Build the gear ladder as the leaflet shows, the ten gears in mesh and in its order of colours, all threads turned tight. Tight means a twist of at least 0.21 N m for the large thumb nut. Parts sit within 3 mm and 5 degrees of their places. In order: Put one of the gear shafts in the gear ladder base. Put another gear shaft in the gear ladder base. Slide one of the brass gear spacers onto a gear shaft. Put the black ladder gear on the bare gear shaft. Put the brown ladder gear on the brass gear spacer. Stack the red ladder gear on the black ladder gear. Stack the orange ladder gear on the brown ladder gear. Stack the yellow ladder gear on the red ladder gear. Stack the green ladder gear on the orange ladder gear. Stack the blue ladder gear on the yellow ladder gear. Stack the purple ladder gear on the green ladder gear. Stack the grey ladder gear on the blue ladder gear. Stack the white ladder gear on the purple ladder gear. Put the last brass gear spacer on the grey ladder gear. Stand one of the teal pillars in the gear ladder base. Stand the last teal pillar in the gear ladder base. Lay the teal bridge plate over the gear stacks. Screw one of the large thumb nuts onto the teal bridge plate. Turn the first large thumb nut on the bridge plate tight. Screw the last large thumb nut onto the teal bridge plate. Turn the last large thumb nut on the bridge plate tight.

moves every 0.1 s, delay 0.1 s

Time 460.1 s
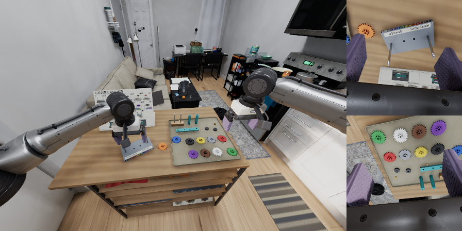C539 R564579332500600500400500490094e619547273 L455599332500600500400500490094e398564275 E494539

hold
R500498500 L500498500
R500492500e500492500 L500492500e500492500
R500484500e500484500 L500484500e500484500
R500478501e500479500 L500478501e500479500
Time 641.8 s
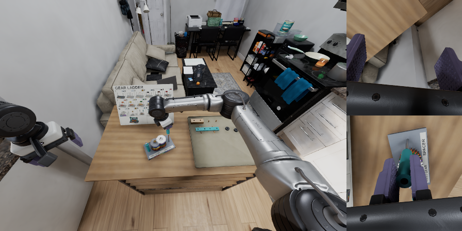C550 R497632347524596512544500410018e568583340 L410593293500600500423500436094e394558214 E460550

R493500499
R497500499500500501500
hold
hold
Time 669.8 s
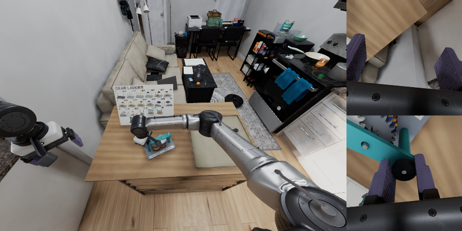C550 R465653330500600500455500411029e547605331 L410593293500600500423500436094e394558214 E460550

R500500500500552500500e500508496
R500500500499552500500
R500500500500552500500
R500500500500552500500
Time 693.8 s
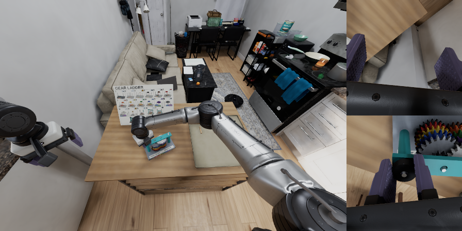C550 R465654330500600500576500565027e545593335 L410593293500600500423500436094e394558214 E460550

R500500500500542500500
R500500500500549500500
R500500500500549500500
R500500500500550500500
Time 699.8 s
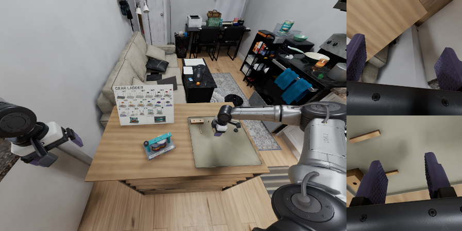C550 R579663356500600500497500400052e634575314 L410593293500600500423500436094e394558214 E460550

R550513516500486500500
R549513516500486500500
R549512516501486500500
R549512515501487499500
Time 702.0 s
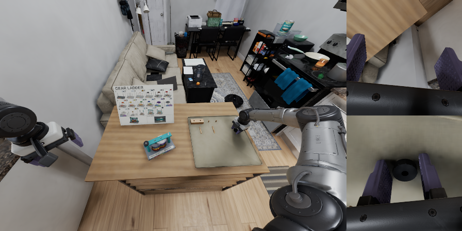C550 R623682370500600500538500408039e634579313 L410593293500600500423500436094e394558214 E460550

R500499500500500500461
hold
hold
hold
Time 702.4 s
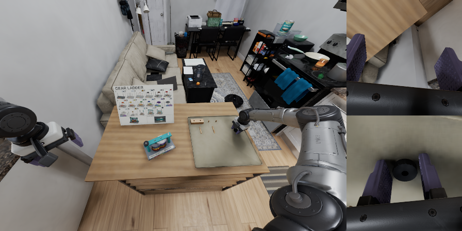C550 R623682370500600500538500408036e634579313 L410593293500600500423500436094e394558214 E460550

hold
hold
R500499500
R499492499
R496484499500499500500
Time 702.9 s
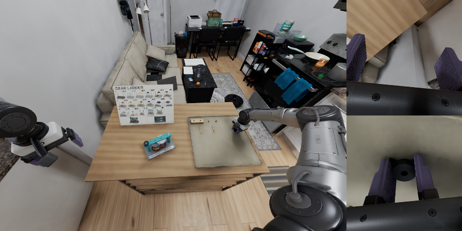C550 R623682370500600500538500408028e634579313 L410593293500600500423500436094e394558214 E460550

R483479496500494500500
R468479493500490500500
R455483490500487500500
R449485488500485500500
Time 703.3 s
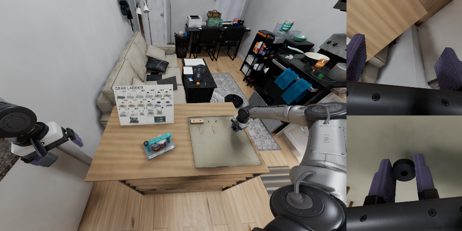C550 R616674368501600500545500411028e636574311 L410593293500600500423500436094e394558214 E460550

R448486487500484501500
R448486488500484501500
R448487488499484500500
R448486488500484500500
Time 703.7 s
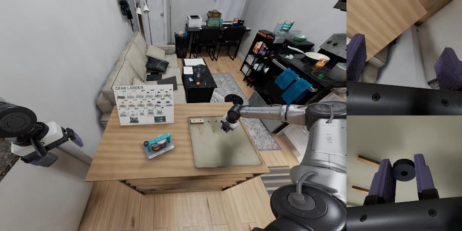C550 R596668364500600501562500422028e636574312 L410593293500600500423500436094e394558214 E460550

R448486488500484500500
R449487488499484500500e485511513
R448487488499484500500
R448485488500484500500
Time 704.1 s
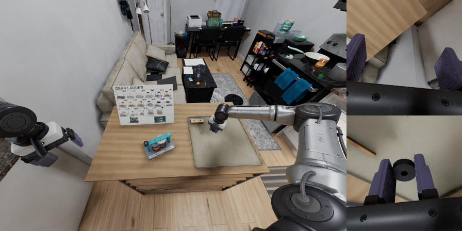C550 R571662358500600500581500442028e630579316 L410593293500600500423500436094e394558214 E460550

R448486487500485500500
R448486488500485501500
R448487488500484500500
R448486488500484500500
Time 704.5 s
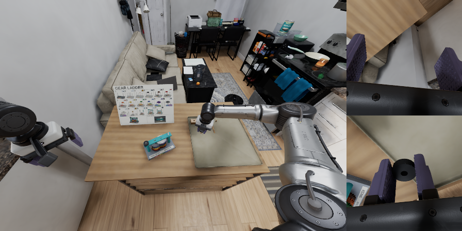C550 R551656354501600500592500460028e620585323 L410593293500600500423500436094e394558214 E460550

R448486487500484500500
R449487488500484500500
R448487488500484500500
R449488488499484500500
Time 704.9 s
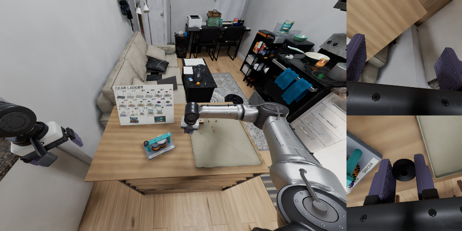C550 R525649348501600501599500487028e604592330 L410593293500600500423500436094e394558214 E460550

R451494488500485500500
R457500490500486501500e460506507
R469505492500489501500
R483507496500493500500
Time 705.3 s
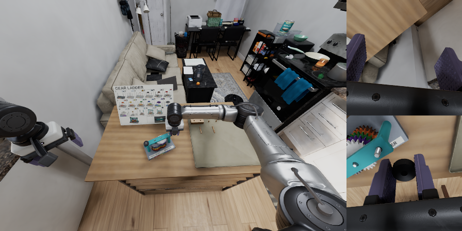C550 R504646343500600500600500510028e585596335 L410593293500600500423500436094e394558214 E460550

R493505498
R498502500
hold
R501500500
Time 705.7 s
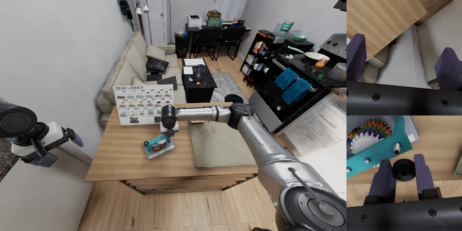C550 R499649342500600500599500516028e581597335 L410594293500600500423500436094e394558214 E460550

R500500501
R497500506
R494500511
R494503511
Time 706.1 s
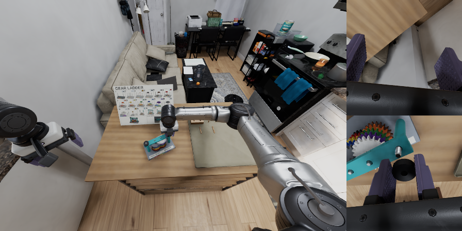C550 R499649344500600500599500516028e580597335 L410594293500600500423500436094e394558214 E460550

R496506507
R499507502
R501505500
R501503500
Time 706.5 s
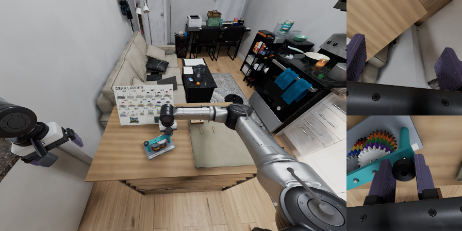C550 R497651346500600500599500516028e578598335 L410594293500600500423500436094e394558214 E460550

hold
R500500500
hold
R500500500
R500501500
R500503500499500500500
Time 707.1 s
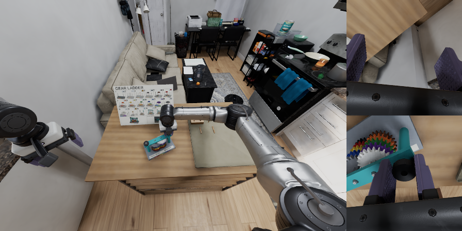C550 R497651346500600500599500516028e578599335 L410594293500600500423500436094e394558214 E460550

R500504500
R500503500500503501500
R500502500500521500500
R500501500500541500500
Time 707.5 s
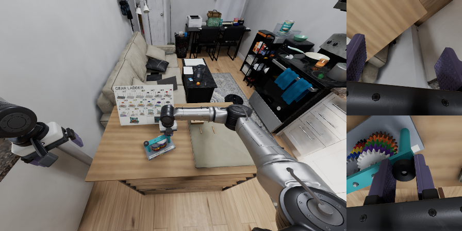C550 R497653346499600500600501510028e578599335 L410594293500600500423500436094e394558214 E460550

R500500500500549500500
R500500500500551500500
R500500500500551500500e499504499
R500500500499551500500
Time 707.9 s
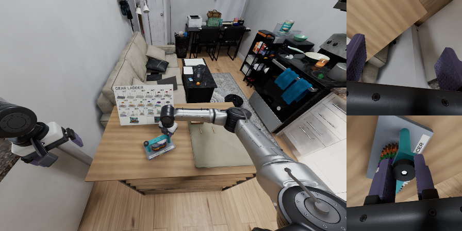C550 R497653346500600500580500440028e578602334 L410594293500600500423500436094e394558214 E460550

R500500500499551500500
R500500500500551499500
R500500500500551499500
R500500501499551500500
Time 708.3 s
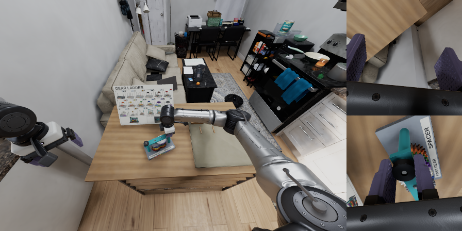C550 R497653346500600500516500401028e578605333 L410593293500600500423500436094e394558214 E460550

R500500501500551500500
R500500501500551500500
R500500501500551500500
R500500501500551500500e499507497
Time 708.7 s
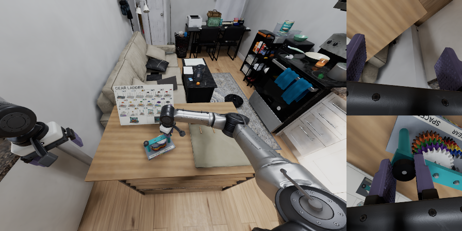C550 R497653346500600500443500418028e578609331 L410593293500600500423500436094e394558214 E460550

R500500501500552500500
R500500501500551500500
R500500501500551500500
R500500501500551500500
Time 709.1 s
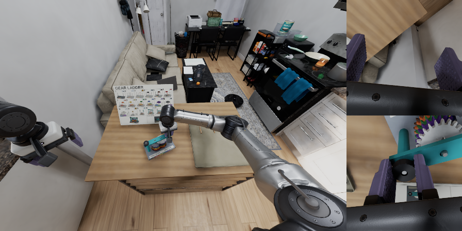C550 R497653346500600500402500481028e577612329 L410593293500600500423500436094e394558214 E460550

R500500501500551500500
R500500501500552500500e497509494
R500500501500552500500
R500500501500551500500
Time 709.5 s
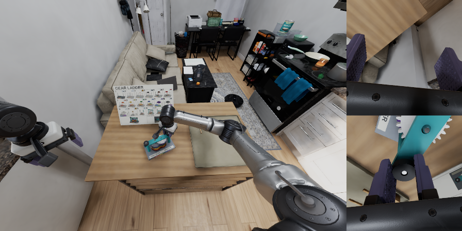C550 R497653346500600500417500555027e576617327 L410593293500600500423500436094e394558214 E460550

R500500501500551500500
R500500501500548500500
R500500501500529500500
R500500501500510500500e500500501
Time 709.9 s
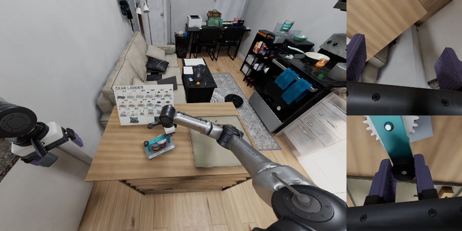C550 R497653346499600500467500595027e574623323 L410594293500600500423500436094e394558214 E460550

hold
hold
R500500500500500500500
hold
hold
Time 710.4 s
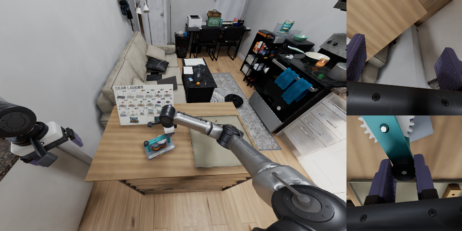C550 R497653346500600500477500597027e574623323 L410593293500600500423500436094e394558214 E460550

hold
R500500501500498500510
R500500501499494500509
R500500501499477500500
R500500501500458500500
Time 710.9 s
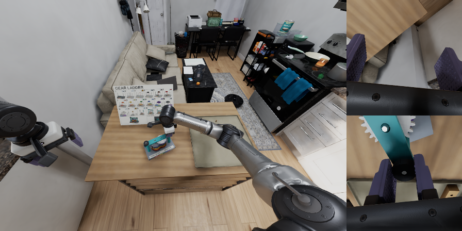C550 R497653346500600500473500596027e574623323 L410593293500600500423500436094e394558214 E460550

R501500500500449500500
R501500500500447500500
R500500500500447500500
R499500500500448501500
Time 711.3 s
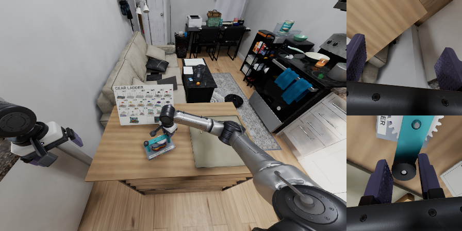C550 R497653346500600500423500564036e576618326 L410593293500600500423500436094e394558214 E460550

R500500500500448500500e504487507
R500500500500448500500
R500500500500448500500
R500500500500447500500
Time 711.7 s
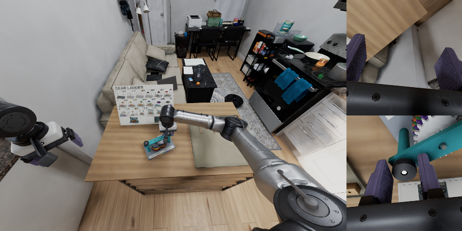C550 R497653346500600500402500481036e577613329 L410593293500600500423500436094e394558214 E460550

R500500500500447500500
R500500500500448500500
R500500500500448500500
R500499500500447501500
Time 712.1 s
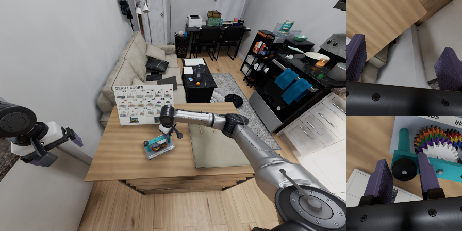C550 R497653346500600500437500422036e577609331 L410593293500600500423500436094e394558214 E460550

R500500500500448500500e502489505
R500500500500448500500
R500500500500448500500
R500500500500448500500
